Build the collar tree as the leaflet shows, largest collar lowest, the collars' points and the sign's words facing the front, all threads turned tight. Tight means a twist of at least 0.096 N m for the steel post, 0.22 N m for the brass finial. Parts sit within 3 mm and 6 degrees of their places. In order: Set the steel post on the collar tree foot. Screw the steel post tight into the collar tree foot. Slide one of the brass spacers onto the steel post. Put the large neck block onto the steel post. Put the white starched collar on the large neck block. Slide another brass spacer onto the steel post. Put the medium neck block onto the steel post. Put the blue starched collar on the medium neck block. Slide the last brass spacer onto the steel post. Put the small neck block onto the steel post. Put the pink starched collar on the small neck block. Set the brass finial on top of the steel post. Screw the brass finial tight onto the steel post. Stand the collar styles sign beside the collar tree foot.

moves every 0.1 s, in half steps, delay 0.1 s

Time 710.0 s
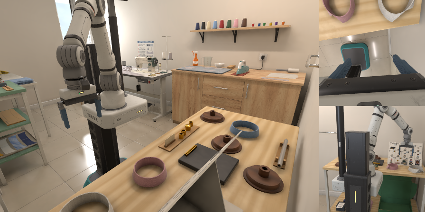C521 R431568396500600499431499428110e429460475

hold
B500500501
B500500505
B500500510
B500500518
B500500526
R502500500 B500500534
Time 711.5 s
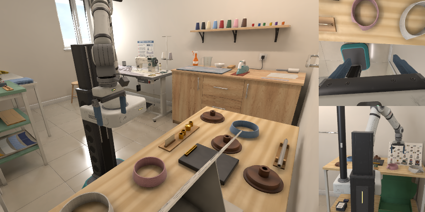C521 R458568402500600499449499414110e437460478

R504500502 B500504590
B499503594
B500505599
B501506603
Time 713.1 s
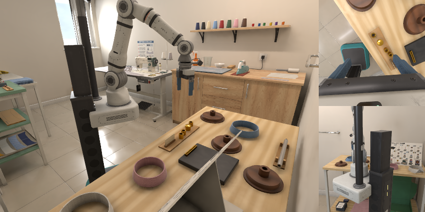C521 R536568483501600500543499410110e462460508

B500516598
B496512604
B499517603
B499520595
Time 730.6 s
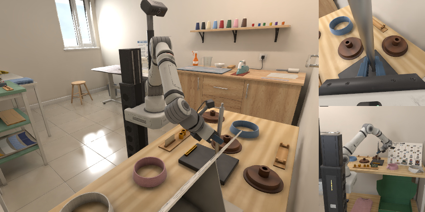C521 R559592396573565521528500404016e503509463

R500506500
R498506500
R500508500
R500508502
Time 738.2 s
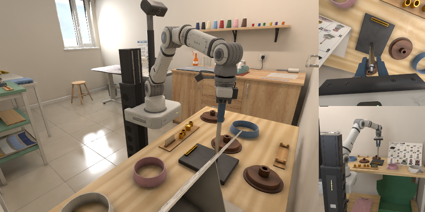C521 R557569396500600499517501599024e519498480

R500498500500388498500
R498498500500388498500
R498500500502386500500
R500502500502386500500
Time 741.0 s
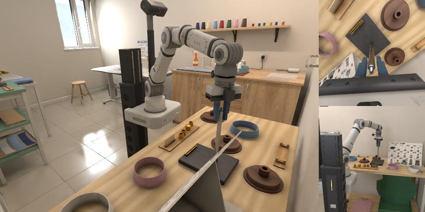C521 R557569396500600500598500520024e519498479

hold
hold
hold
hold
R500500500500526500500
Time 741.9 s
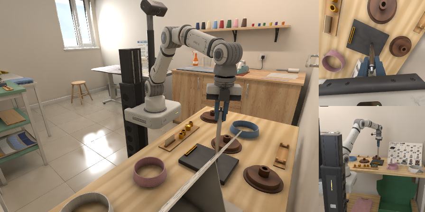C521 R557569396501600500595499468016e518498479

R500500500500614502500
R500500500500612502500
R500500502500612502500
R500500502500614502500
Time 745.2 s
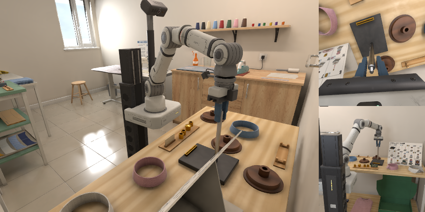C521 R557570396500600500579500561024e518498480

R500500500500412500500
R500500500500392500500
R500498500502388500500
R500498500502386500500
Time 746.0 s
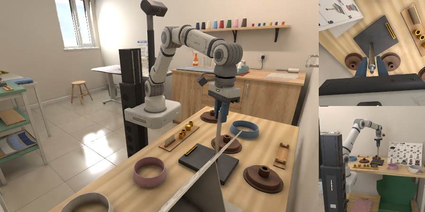C521 R557570396500600499457501590024e518498480

R500500502502386500500
R500500500500388498500
R500500500500388498500
R500498500500386500500
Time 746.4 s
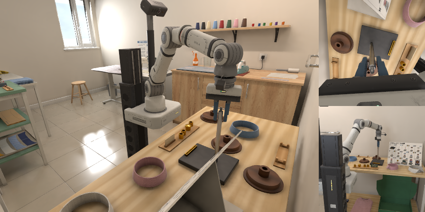C521 R557570396500600500404500528024e518498480

R500500500502386500500
R500500500502386500500
R498500500500386500500
R500498502500386498500
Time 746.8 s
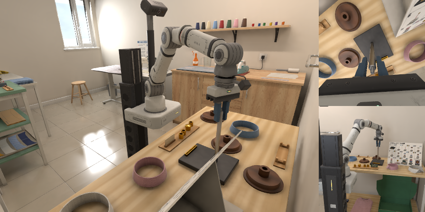C521 R557570396500600500414500448024e519499479

R500498502500388498500
R500500500500388500500
R500500500500386500500
R500500500502386500500
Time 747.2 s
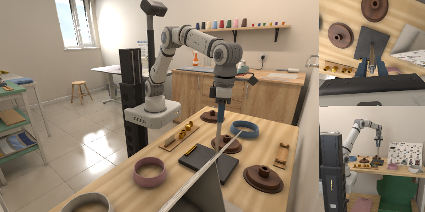C521 R557570396500600500480500402024e518498480

R498500500502386500500
R500500500500386498500
R500498500500386498500
R500498500500388498500
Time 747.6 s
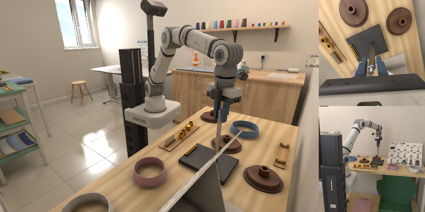C521 R557570396500600500560500420024e519498479

R500500500500388500500
R500500500500386500500
R500500500500394498500
R500500500500432498500
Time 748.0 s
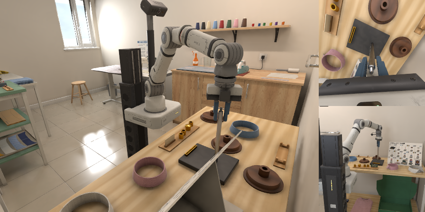C521 R557570396500600500600500490024e519498479

R500500500500474500500
hold
R500500500500500500476
hold
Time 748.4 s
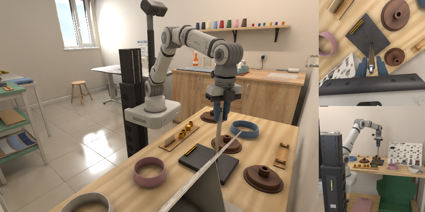C521 R557570396500600500598500521024e519498479

hold
hold
R500498500500508500500
R500498500500548502500
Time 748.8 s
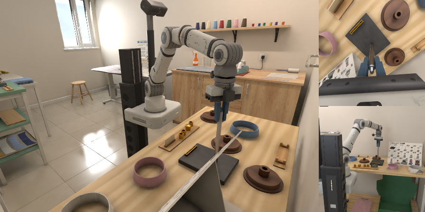C521 R557570396500600500598500521016e518498479

R500498502500590502500
R500498502500608502500
R500498500500612502500
R500500500500614502500
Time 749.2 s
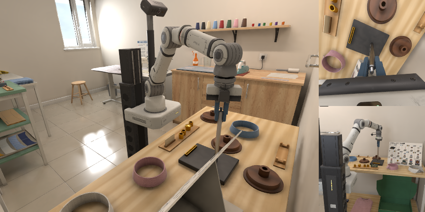C521 R557570396501600500595499468016e518498479

R500500502500614502500
R500500502500614502500
R500500500500614502500
R500500500502612504500
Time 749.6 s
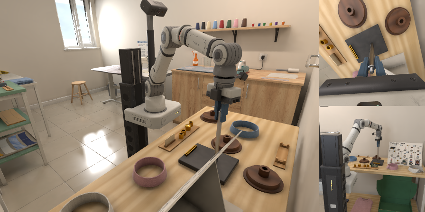C521 R557570396501600500540499408016e518498480

R500500502502612502500
R500500502500614502500
R500500500500614502500
R500500500502614502500
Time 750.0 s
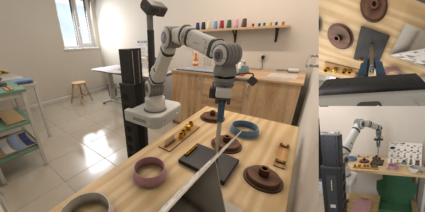C521 R557570396501600499459500409016e518498480

R500500502500614502500
R500500502500614502500
R500500500500614500500
R500500500500614500500
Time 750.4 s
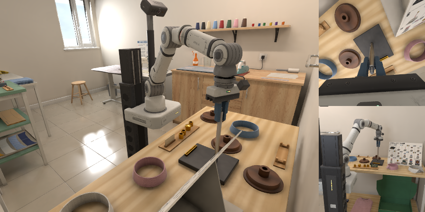C521 R557570396500600500405500469016e518498480

R500500500500612502500
R500500500500612502500
R500500500500614502500
R500500502500614502500
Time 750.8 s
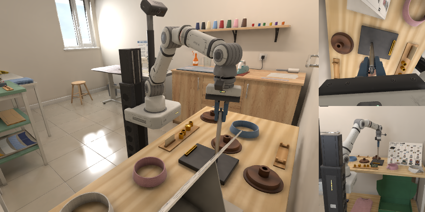C521 R557570396501600500413501549016e518498479

R500500502500614502500
R500500500500614502500
R500500500500614502500
R500500502500614502500
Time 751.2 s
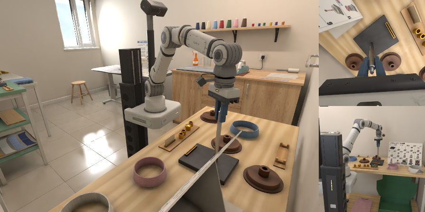C521 R557570396501600500478501598016e518498480

R500500502500614502500
R500500500502612502500
R500500500502604502500
R500500502500568502500
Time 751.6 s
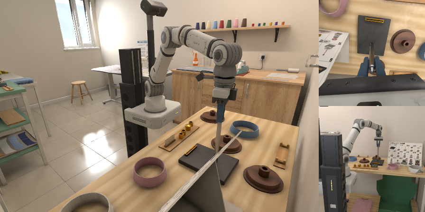C521 R557570396501600499558500582016e518498480

hold
hold
hold
R500500500502500502510
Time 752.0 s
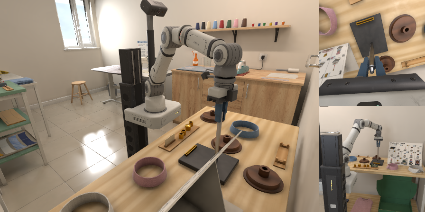C521 R557570396500600499579500561016e518498480

R500500500502500502508
R500500502500500500500
hold
R500498500
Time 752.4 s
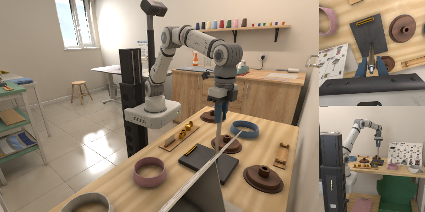C521 R557570397500600500579500561024e518498480

hold
R500500500500476500500
R500500500500430500500
R500498500500398500500
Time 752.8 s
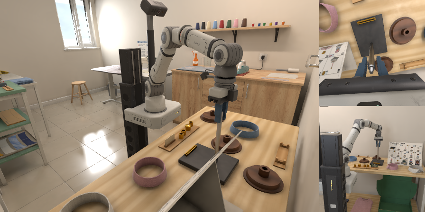C521 R557570396500600500571500571024e519498480

R500500500502388500500
R498500502502388500500
R500500500500386498500
R500498500500386498500
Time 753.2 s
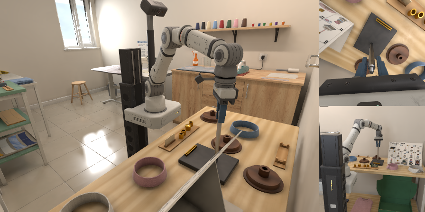C521 R557570396500600500497500600024e519498479

R500498500500386500500
R500500500500386500500
R500500500502386500500
R498500500502388500500
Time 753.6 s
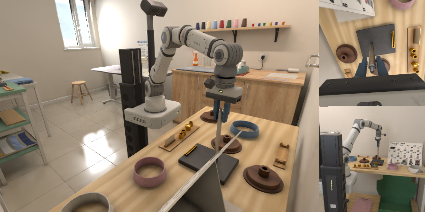C521 R557570396500600499424500564024e519498480

R500500500502388498500
R500500502500386498500
R500500500500386498500
R500500500500386500500
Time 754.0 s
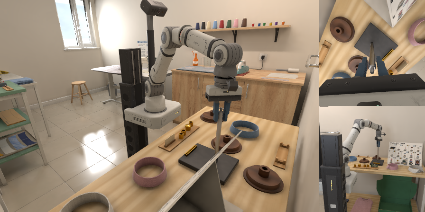C521 R557570396500600500401500487024e518498479

R500500500500386500500
R500498502500386500500
R500498500502388500500
R500500500502388500500
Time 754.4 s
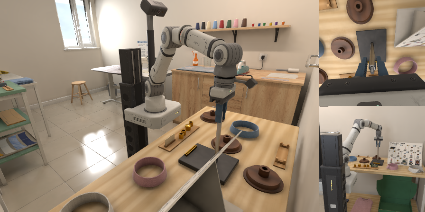C521 R557570397500600500443500418024e518498480

R500500500500386498500
R500498500500386498500
R498498500500386500500
R500502500500386500500
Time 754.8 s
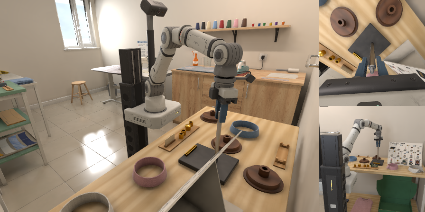C521 R557570396500600500522500402024e519498479

R500500500500386498500
R500498500500388498500
R500500500500388500500
R500500500500386500500
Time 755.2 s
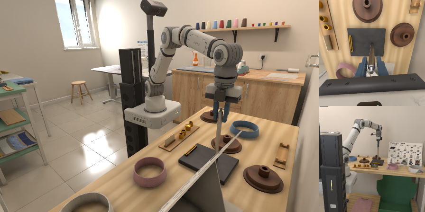C521 R557570396500600500587500450024e519498479

R500500500500386500500
R498500500500412500500
R500500502500456500500
hold
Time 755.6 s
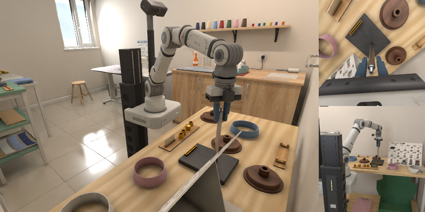C521 R557570396500600500598500518024e519498479

hold
R500498500500500500476
hold
hold
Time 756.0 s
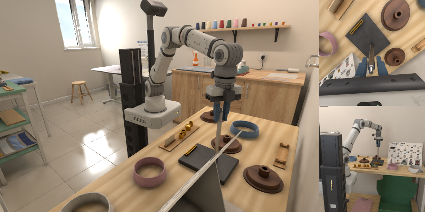C521 R557570396500600500598500520024e519498480

hold
hold
hold
R500500500500524500500
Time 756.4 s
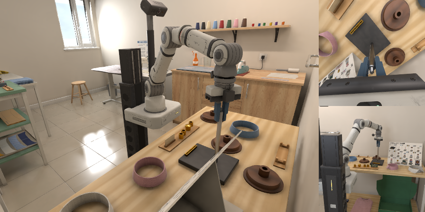C521 R557570396500600500598500520016e518498480

R500500500500570500500
R500500500500602502500
R500500500500612502500
R500500500500612502500
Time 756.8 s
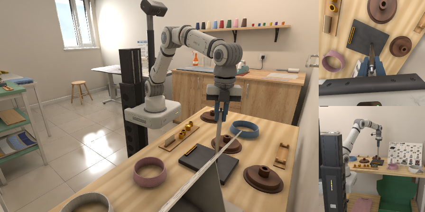C521 R557570396500600500595500468016e518498480

R500500500500614502500
R500500500500614502500
R500500500500614502500
R500500500500614502500
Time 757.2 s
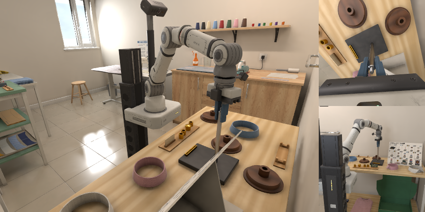C521 R557570396501600500540499408016e518498480

R500500500502614502500
R500500502502612502500
R500500502502612502500
R500500502502614502500
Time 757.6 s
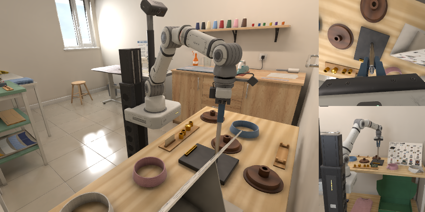C521 R557570396501600499459500409016e518498480

R500500502502614502500
R500500502502614502500
R500500502500614502500
R500500502500614502500
